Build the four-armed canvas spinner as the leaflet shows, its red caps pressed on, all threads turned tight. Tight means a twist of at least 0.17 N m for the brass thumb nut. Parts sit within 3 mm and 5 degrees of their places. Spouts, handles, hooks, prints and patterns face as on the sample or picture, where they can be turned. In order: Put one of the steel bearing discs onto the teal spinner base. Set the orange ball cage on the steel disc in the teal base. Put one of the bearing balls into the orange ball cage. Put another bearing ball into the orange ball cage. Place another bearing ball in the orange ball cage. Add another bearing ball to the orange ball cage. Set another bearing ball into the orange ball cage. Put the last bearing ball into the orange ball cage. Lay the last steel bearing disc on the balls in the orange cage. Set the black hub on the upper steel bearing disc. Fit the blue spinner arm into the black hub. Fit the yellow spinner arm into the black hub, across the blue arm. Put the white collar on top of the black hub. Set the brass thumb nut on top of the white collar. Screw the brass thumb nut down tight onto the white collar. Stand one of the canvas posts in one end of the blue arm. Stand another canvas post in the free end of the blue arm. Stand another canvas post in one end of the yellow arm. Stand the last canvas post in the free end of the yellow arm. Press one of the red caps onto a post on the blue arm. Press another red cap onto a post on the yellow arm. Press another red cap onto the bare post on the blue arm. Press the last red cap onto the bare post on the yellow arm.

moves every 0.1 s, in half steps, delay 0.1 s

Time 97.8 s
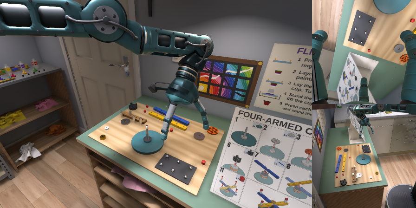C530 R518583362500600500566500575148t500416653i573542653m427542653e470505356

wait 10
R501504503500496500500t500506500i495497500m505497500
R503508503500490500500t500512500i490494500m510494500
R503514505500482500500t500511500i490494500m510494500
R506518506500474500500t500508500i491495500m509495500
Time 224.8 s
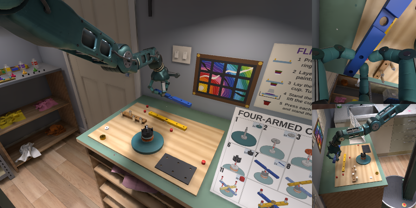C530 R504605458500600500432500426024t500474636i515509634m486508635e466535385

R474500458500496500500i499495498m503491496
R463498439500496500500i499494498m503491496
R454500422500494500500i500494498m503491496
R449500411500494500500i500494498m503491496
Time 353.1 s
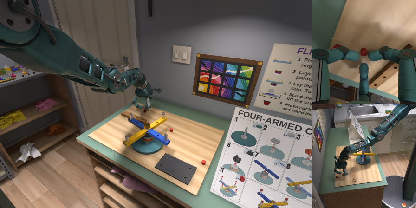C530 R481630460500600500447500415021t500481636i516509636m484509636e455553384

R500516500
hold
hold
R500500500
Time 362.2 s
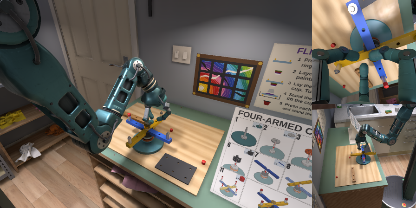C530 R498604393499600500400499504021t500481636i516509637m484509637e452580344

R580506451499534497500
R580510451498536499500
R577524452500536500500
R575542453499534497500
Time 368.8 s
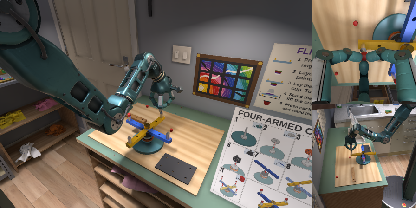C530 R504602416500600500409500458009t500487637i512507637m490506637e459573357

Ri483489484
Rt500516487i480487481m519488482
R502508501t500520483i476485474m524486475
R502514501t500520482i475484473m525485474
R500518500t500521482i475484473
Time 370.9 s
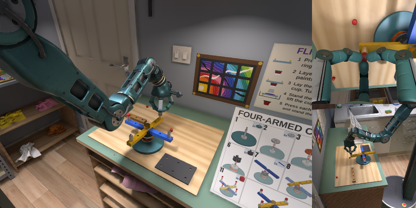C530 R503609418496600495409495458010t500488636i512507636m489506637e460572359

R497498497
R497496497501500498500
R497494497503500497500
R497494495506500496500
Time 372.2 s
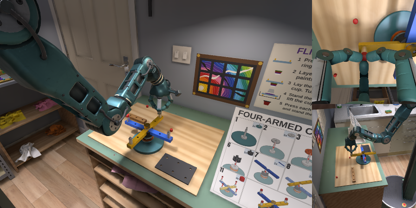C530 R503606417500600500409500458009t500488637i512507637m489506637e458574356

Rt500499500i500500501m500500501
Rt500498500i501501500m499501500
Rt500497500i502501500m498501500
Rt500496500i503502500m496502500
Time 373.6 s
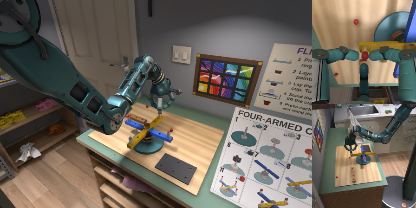C530 R504604417500600500409500459022t500481637i517510636m483510637e459573357

R554534491500522500500
R554562491500522500500
R540582492500518500500
R523588495500510500500
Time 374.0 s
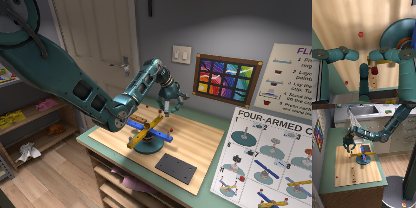C530 R514610415499600500404499473022t500481637i517510636m483510637e463572357

R508572496
R501548498
R500524500501500498500
hold
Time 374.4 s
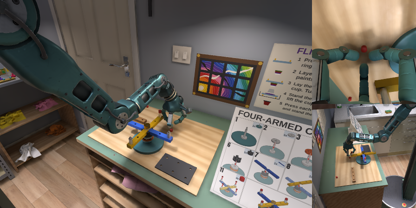C530 R517626415499600500403499478022t500481637i517510636m483510637e464572356

hold
hold
R497506501
R497514501
R498524499
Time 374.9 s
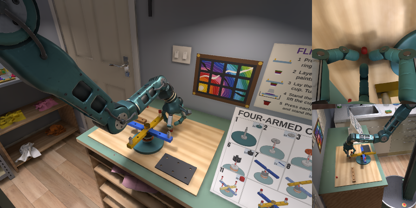C530 R517627415500600500403500478022t500481637i517510636m483510637e463572356

R500528500
R500524500
R500516500
R500508500
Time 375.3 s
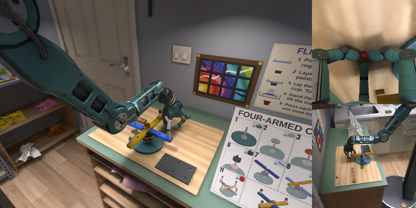C530 R517632415500600500403500478022t500481637i517510636m483510637e463572356

hold
hold
Rt500504500i498499500m503499500
Rt500506500i496498500m504497500
Ri496498500
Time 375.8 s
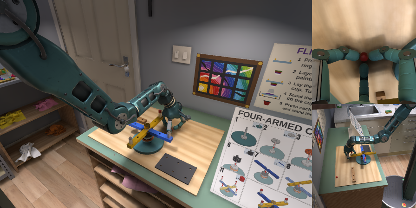C530 R517633415500600500403500478022t500481637i517510636m483510637e463572356

Rt500505500i496498500m505497500
Rt500504500i496498500m505497500
Rt500505500i496498500m505497500
Rt500502498i496498497m504498497
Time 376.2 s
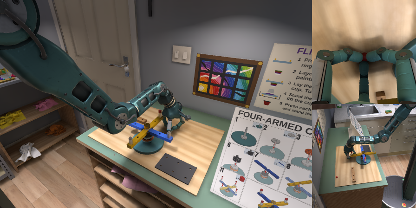C530 R517633415500600500403500478010t500488637i512507637m488507637e463572356

Rt500503496i495497495m505497495
Ri494497495
R500500500m506497495
R500496500t500504497i493496495m507496495
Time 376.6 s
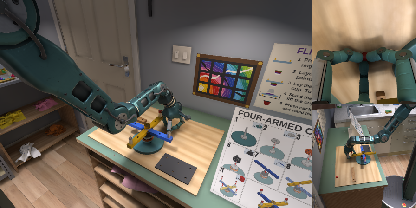C530 R517633415500600500403500478010t500489636i512507637m489507637e463572356

R500484500
R500468500t500505497i492495494m508496494
R501444498i491495493m509495493
R499424497
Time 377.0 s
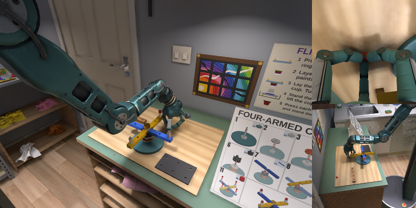C530 R517630415500600500402500478010t500489636i512507637m489507637e463572356

R497414489t500506496i489494492m510494492
R494416473
R490436448500498500500t500507495i488493491m511494491
R484456427500496500500i487493490m512493490
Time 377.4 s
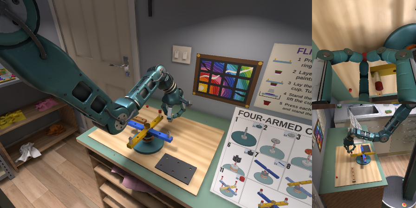C530 R516612412500600500403500478010t500489636i512507637m489507637e463573355

R481472411497492501500
R482478403497488501500t500509494i486492489m513493489
R482482408499486502500m514492489
R483484418500486500500t500509493i485491488m515492488
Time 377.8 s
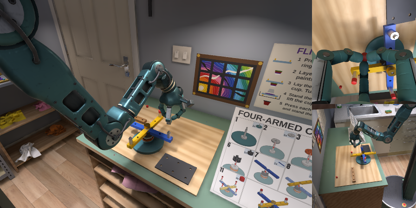C530 R513605394500600500404500472009t500489636i512507637m489507637e459579344

R487488439498488499500
R492492461497490501500t500510492i484491486m516491486
R497496482
Rt500511492i483490485m517491486
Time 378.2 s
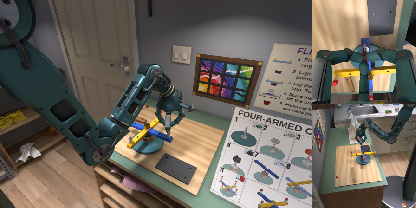C530 R510602380500600500407500463009t500489636i512507637m489507637e455582336

hold
hold
R500508500t500513490i481489483m519490483
R500514500i480489482m519490483
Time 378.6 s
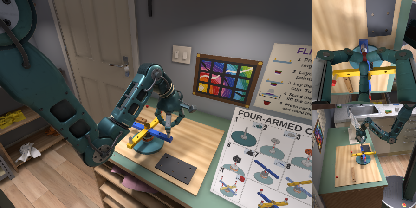C530 R510602380500600500407500463009t500489636i512507637m489507637e455582335

R500518500m520489482
R502518501502500501500t500514489i479488481m520489481
R503516499503500503500i479488480m521489481
R503512497504500506500t500515488i478488479m521489480
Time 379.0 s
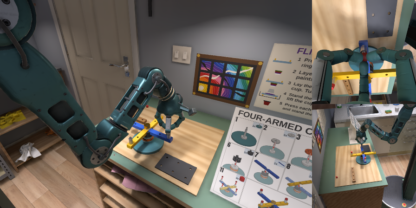C530 R510605380500600500407500463009t500489636i512507637m489507637e454582334

R503512497504500506500i478487479m522488479
R503512499504500506500i477487478m523488479
R501518498504500508500t500516487i477487477m523488478
R501524498i476486476m524487477
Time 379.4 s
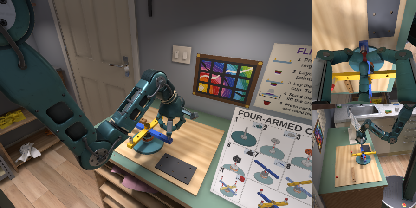C530 R511607379496600503407498463009t500489636i512507637m488507637e455582333

R501530498
R499536497t500518485i476486477m524486476
R499542497
R499546497i475485476m525486475
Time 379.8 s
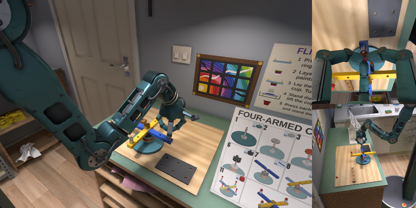C530 R511608379495600506407498463010t500489635i513507636m488507636e455582333

R500536500
hold
R492522497
R494512498
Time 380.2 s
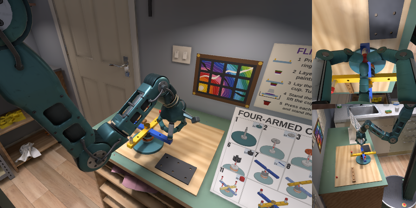C530 R512610379495600505407497463010t500489634i513507635m488507634e454582332

R496502501
R496494501497500501500
R496490501497500497500
R495490503497500495500
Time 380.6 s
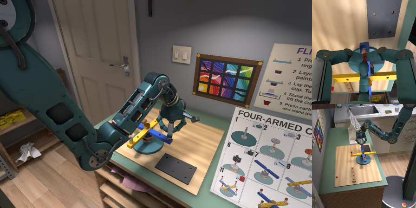C530 R512609379494600504407496463009t500489635i513507636m489507635e455583333

R495492503497500495500
R497494501497500495500
R499494502496500494500t500518484i474485474
R499494502
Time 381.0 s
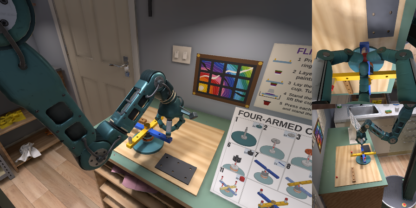C530 R511607379498600502407499463009t500489636i513507636m489507636e454583333

R499496502499500497500
hold
hold
Rt500514488i479488481m520489482
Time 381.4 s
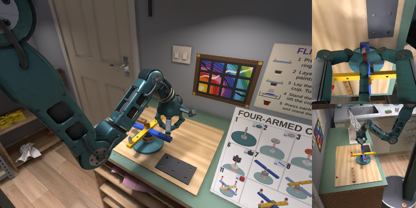C530 R511606380500600500407500463009t500489636i513507637m489507636e453582334

Rt500505497i492495495m508496495
Rt500499500i500500501m500500501
Rt500498500i501501500m499501500
Rt500498500i502501500m498501500
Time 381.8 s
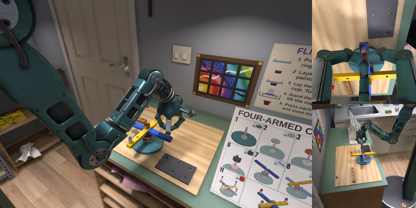C530 R511606380500600500407500463009t500489636i512507637m489506636e453582334

Rt500495500i503502500m497502500
Rt500494500i504502500m496502500
Rt500495500
Rm498501500
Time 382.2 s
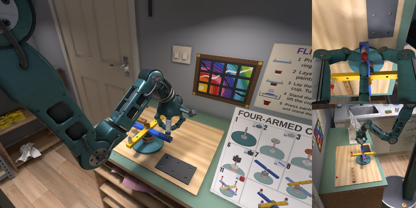C530 R511606379500600500407500463017t500484636i515509637m486508636e453582334

hold
hold
hold
R500488500m499500500
R499478504
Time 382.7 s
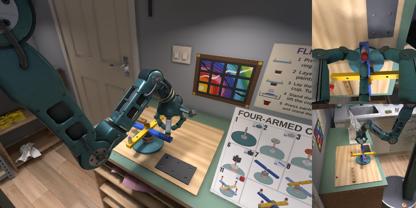C530 R511606379500600500407500463021t500481636i517510637m484509636e453582334

R495480522500496500500
R490486543500490500500
R482492568500484500500
R477494587500480500500
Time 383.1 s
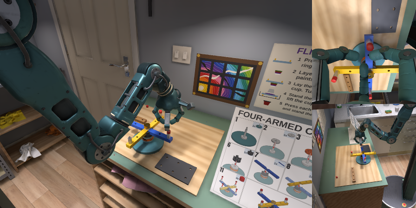C530 R509602386500600500409500459022t500481636i517510637m484510636e455581337

R473494599500478500500
R473492601500478500500
R475492601500478500500
R475492601502478501500
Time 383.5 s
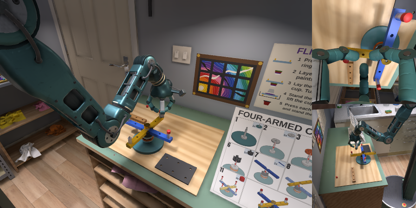C530 R503601407500600499417500444022t500481636i517510637m483510637e457578348

R473494601502478501500
R473494601502478501500
R474492603502476501500
R475492601502476501500
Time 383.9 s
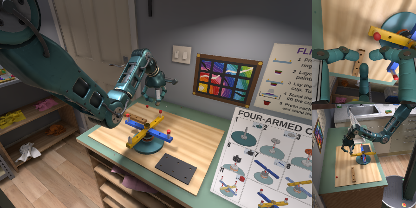C530 R497599429500600499427499431022t500481636i517510637m483510637e459571361

R475494601503478499500
R475494601503478499500
R473492601502478501500
R475492601502478501500
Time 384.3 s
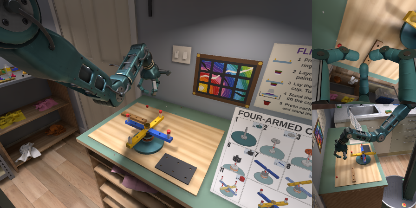C530 R491598448500600499439500421022t500481636i517510637m483510637e459561375

R477494595502478501500
R480494586503480499500
R485494565503486499500
R490496543503492499500
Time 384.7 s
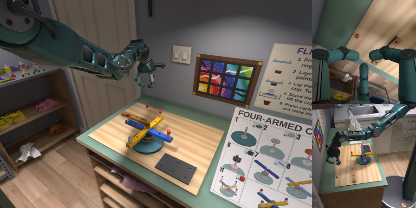C530 R486597468500600499452499412022t500481636i517510637m483510637e459543389

R496498520502496501500
hold
hold
hold
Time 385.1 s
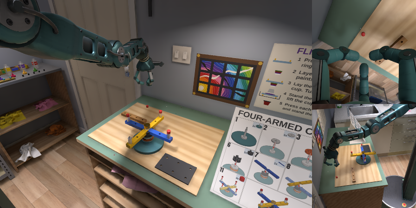C530 R484596474500600500456500410022t500481636i517510637m483510637e459534394

hold
R500504500
R500514500e500512500
R500528500e500528500
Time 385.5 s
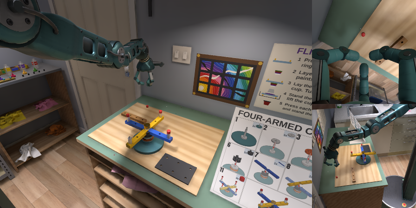C530 R484597474500600500456500410022t500481636i517510637m483510637e459534394

R500542500e499538502
R502552501e499538502
R502550501e499538502
R500542500e500540500
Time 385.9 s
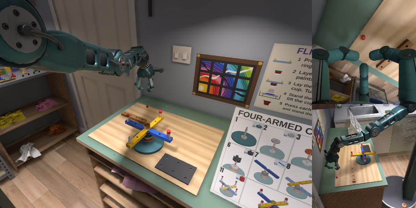C530 R484607474500600500456500410022t500481636i517510637m483510637e459541394

R500538500e500540500
R500538500e500540500
R500538500e500542500
R500540500e500542500
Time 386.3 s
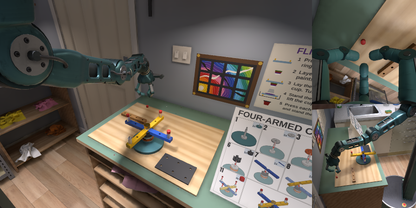C530 R484615474500600500456500410022t500481636i517510637m483510637e459550394

R500542500e500542500
R500542500e500542500
R500536500e498544499
R500524500e498542499
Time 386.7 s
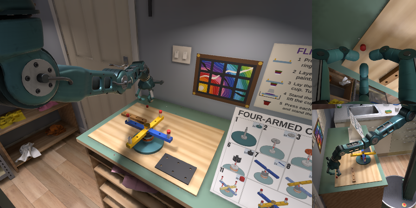C530 R484624474500600500456500410022t500481636i517510637m483510637e459559394

hold
hold
hold
hold
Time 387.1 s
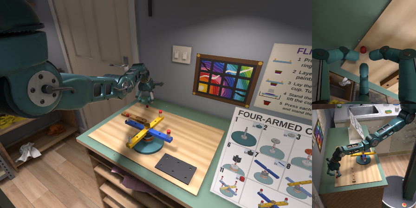C530 R484626474500600500456500410022t500481636i517510637m483510637e459564394

hold
R500494500500502500500
R499486502500506500500
R499482502501508498500
R501484503501506498500
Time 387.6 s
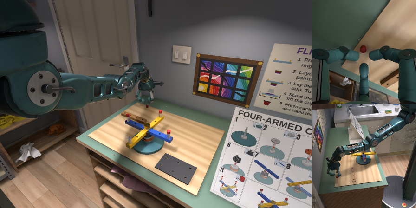C530 R484625474500600500454500411022t500481636i517510637m483510637e459564394

R502492501
R500496500
hold
hold
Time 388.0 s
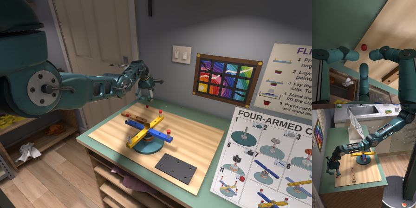C530 R484623474501600501451501413022t500481636i517510637m483510637e458563395

R500504500
R500514500e501506503
R500522500e501518503
R500520500e501520503
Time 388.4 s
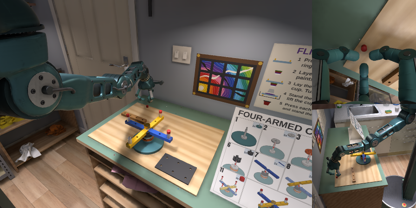C530 R484625474500600500451501413022t500481636i517510637m483510637e458564395

Re501512503
R500500500500500500500
hold
hold
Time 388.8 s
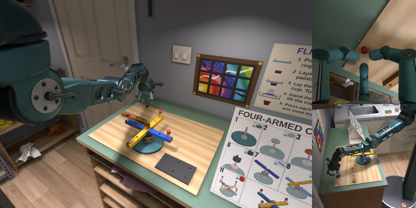C530 R484626474500600500451500413022t500481636i517510637m483510637e458567395

hold
R501508498
R501516498499502502500
R501526498
R500528500
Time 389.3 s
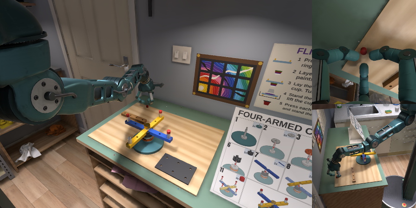C530 R484628474500600500451500413022t500481636i517510637m483510637e458566395

R500524500
R500516500
R500508500
hold
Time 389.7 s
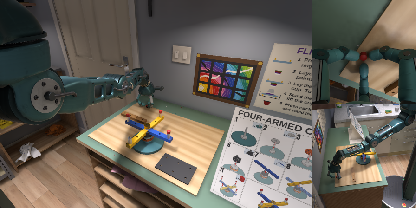C530 R484633474500600500451500413022t500481636i517510637m483510637e459564396

hold
hold
Rt500505500i495497499m504497500
hold
Ri495497500m504497500
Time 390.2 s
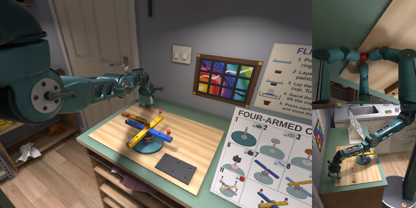C530 R484633474500600500451500413020t500482636i516509637m484509637e459564396

Rt500504500i496498500m505497500
Ri496498500
Rt500499501i498499500m501500500
Rt500502497i495497496m505497495
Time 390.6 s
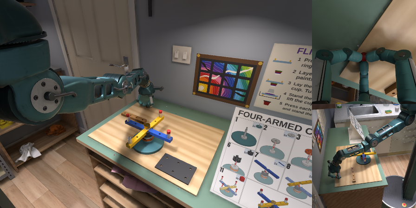C530 R484633474500600500451500413010t500487637i511506637m489507638e459564396

hold
Rt500505497i494497496m506497496
R500498500m507496496
Ri493496496
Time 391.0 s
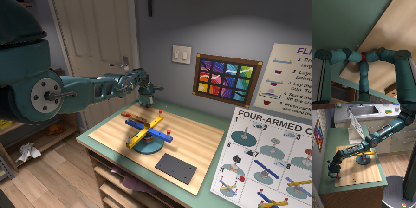C530 R484633474500600500451500413010t500486636i511506637m489506637e459564396

Rt500506497i492495495m508495495
hold
Rt500507495i491495493m509494493
hold
